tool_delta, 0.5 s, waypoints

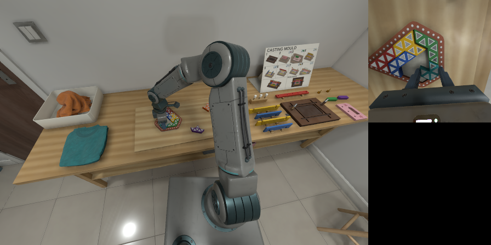R -121 616 469, 1 100 0, 21 -1 -98, 47. Camera 652, 0 79 61, 100 0 0

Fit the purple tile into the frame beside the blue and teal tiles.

R500500500500500500515
